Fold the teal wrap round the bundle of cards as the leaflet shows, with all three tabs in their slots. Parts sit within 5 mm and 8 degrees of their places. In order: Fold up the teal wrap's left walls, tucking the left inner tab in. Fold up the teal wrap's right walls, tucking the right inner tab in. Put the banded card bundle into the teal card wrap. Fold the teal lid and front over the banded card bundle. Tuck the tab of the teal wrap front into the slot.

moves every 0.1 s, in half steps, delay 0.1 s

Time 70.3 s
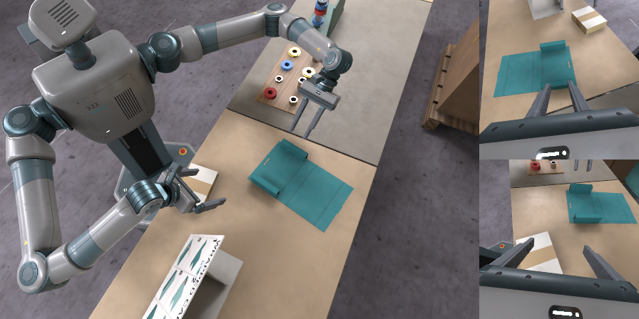C562 R465723351546577544569500428128e363699283 L541722398460577450422500563045e524685503

R447520525500450500500
R456526525500454500500
R463526525500460500500
R473522521500468500500
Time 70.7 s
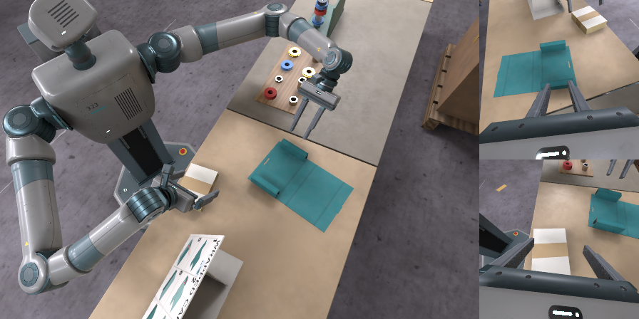C562 R456726355532577555586500450128e362703284 L541722398460577450422500563045e524685503

R479516517500478500500
R487510510500486500500
hold
hold
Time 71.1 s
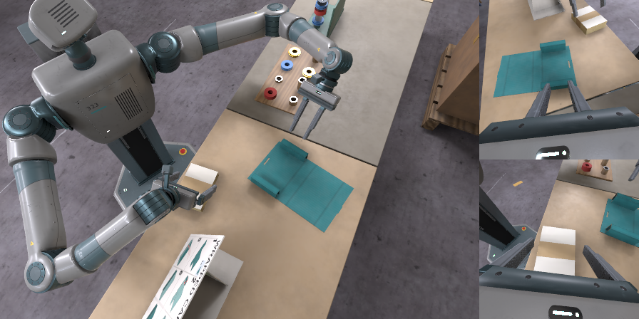C562 R453729358524577559593500463128e363705285 L541722398460577450422500563045e524685503

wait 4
L499498502
R497498501 L500498500
hold
hold
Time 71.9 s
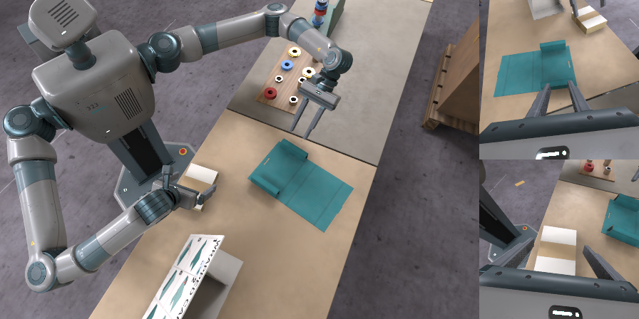C562 R453729358523577560593500464128e364705285 L541722398460577450422500563045e524685503

hold
R497508501
R495520502503500499500 L497496501
R495536502
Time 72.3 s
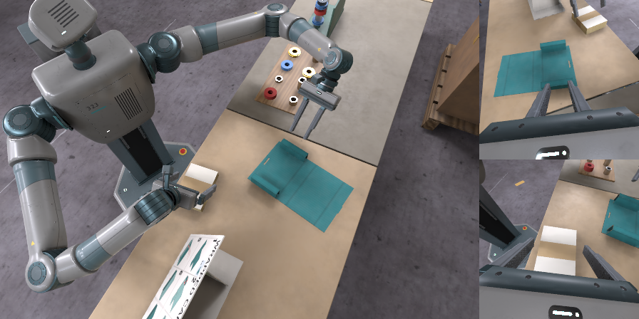C562 R453731358523577560593500464128e363706285 L541722398460577450422500563045e524685502

R495546502
R497544503
R497536503
R497522501 L497498501
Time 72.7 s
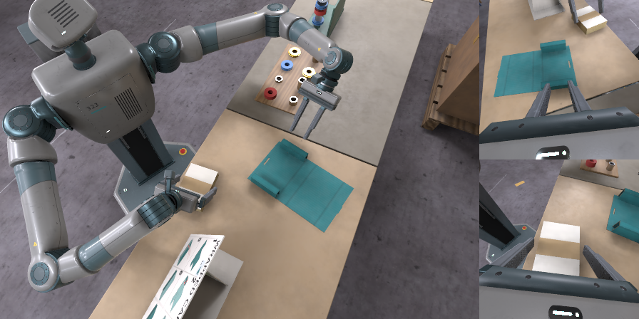C562 R452737359523576561593500464128e362710286 L541722398460577450422500563045e524685502

hold
hold
hold
hold
R498498499500500500494
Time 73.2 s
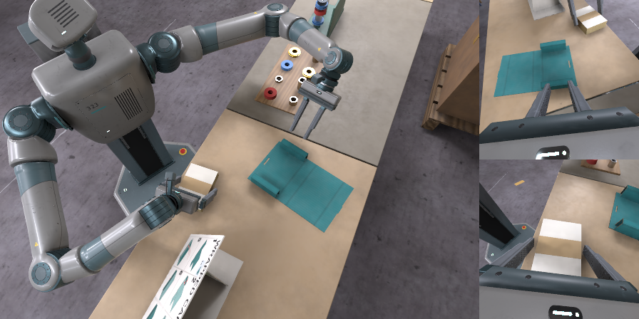C562 R452739359523576561593500464128e361712286 L541722398460577450422500563045e524685503

hold
R498498499500500500494
hold
R497498501500500500494
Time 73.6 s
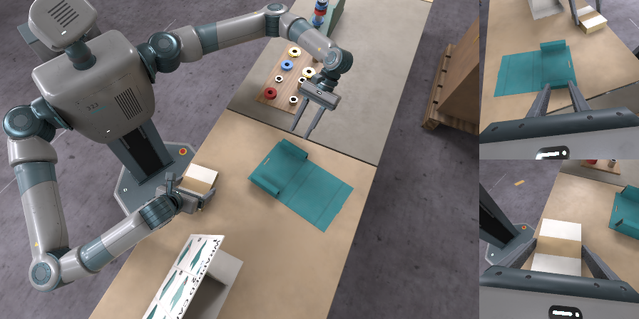C562 R452739359523576561593500464116e361712286 L541722398460577450422500563045e524685503

hold
R497498501500500500494
hold
R497498501500500500494
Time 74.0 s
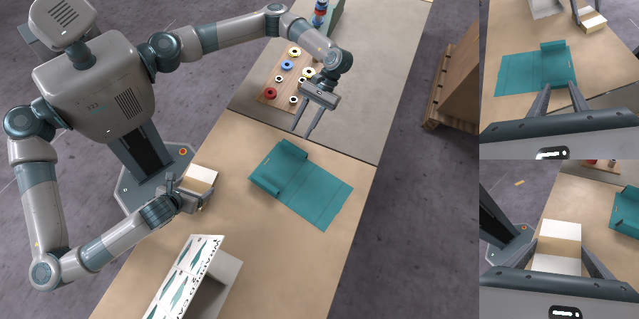C562 R452739359523576561593500464105e362712286 L541722398460577450422500563045e524685503

hold
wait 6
R498490499
R498478499
R500456500
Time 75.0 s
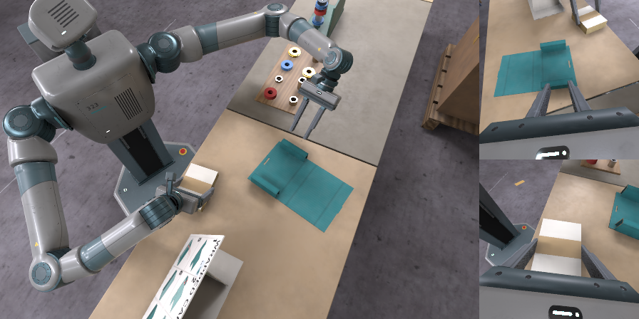C562 R452739359523576561593500464105e362712286 L541722398460577450422500563045e524685503

R504430502498502499500
R519416506
R543416510501506498500
R573434519501508498500
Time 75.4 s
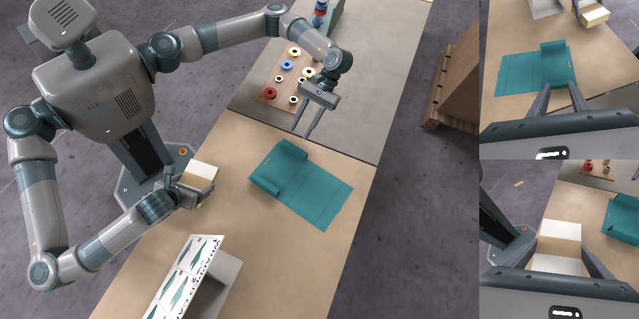C562 R454729359523577560593500463105e364706285 L541722398460577450422500563045e524685503

R601458525501512498500e586460527
R622476530501514498500e599468539
R634488533501516498500e608478552
R640492535500518500500e609480559
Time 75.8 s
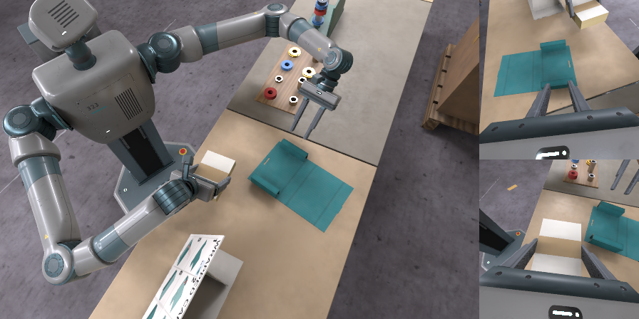C562 R474722363527576559590501457105e382699291 L542722398460577450422500563045e524685503

R642496534500518500500e609478565
R644496535501518498500e606478571
R642496534499518497500e605480579
R642496534499518497500e601476584
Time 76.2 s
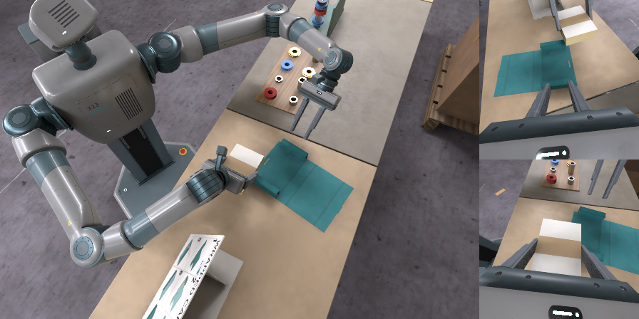C562 R494722368532576556587501450105e395696298 L542722398460577450422500563045e524685503

R640498533499518497500
R630504531499518497500
R612512528499516497500
R585518520499514497500
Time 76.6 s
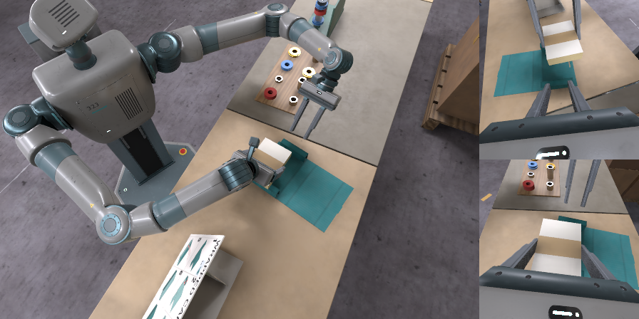C562 R517723373537576553582501442105e410692312 L542722398460577450422500563045e524685503

R553520513499512497500
R529518504
hold
hold
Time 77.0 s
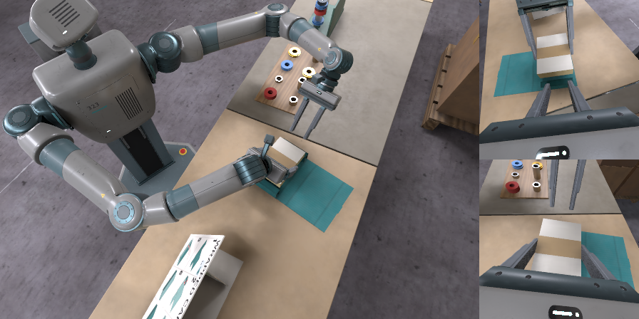C562 R526726375540576550578500437105e417692320 L541722398460577450422500563045e524685503

hold
hold
hold
R496498500497500503500
R496502500492500508500
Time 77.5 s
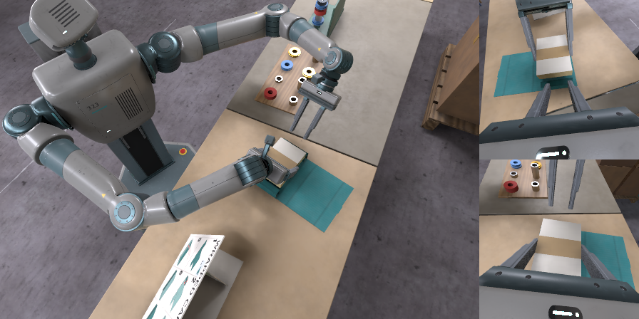C562 R526727375540577550578500437105e418692320 L541722398460577450422500563045e524685503

R497508503490500509500
R498514504490500507500
R497520503497500501500
R497524503504500495500
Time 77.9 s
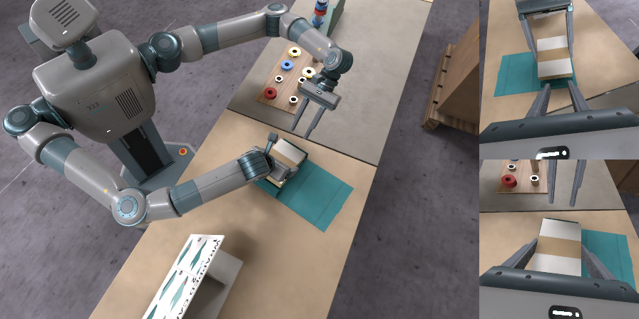C562 R526729375537581546578500437105e420690323 L542722398460577450422500563045e524685503

R496534500510500493500
R496540500510500493500
R496538500507500494500
R496532500
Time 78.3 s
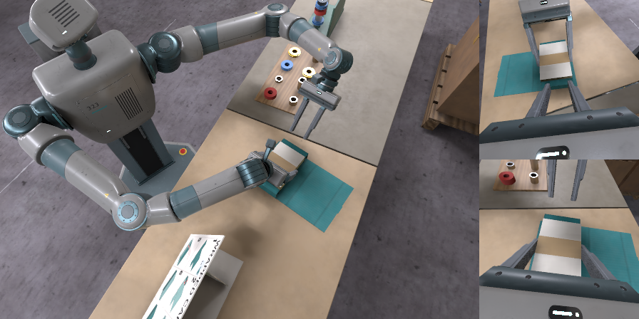C562 R526735375540577549578500437105e418695322 L541722398460577450422500563045e524685503

R497518501
hold
hold
hold
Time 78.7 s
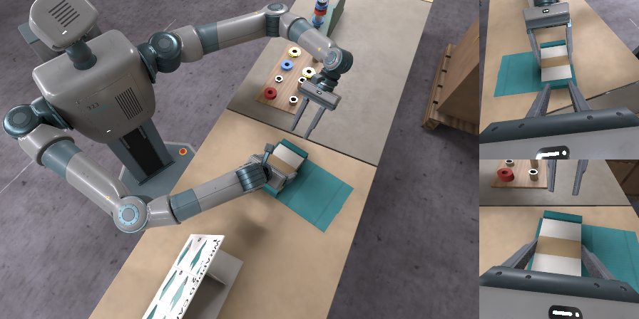C562 R527738376541576551578500437105e417699321 L541722398460577450422500563045e524685503

R496500500500500500523 L497498501500500500540
L497498501500500500540
L497496501500500500540
L498496499500500500540
